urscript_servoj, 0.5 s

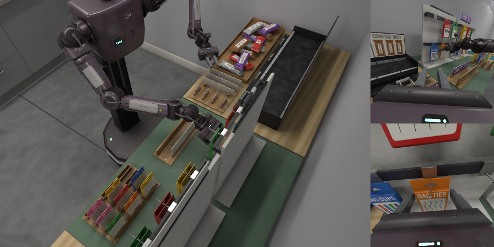R joints 43 2 -45 58 8 -33 -147, 777 3 139, 89 16 -43, 18 -98 0, 90. L joints -18 95 -51 114 59 17 -110, 434 326 179, 87 -50 -6, -50 -87 0, 26. Torso joints 756. Base. Camera 1084 -567 1153, -41 42 -81, 72 69 0
servoj([0.7426, 0.0416, -0.7852, 1.0066, 0.1430, -0.5802, -2.5631]) # right
rq_move(46) # right
servoj([-0.3187, 1.6572, -0.8879, 1.9946, 1.0244, 0.3050, -1.9260]) # left
rq_move(195) # left
set_torso([0.756])
set_base([0.000, 0.000, 0.0000])

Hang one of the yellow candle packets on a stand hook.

servoj([0.6395, 0.1269, -0.7600, 1.2304, 0.1545, -0.6672, -2.5998]) # right
servoj([-0.3189, 1.6588, -0.8883, 1.9971, 1.0251, 0.3038, -1.9272]) # left
set_base([0.000, 0.000, 0.0001])
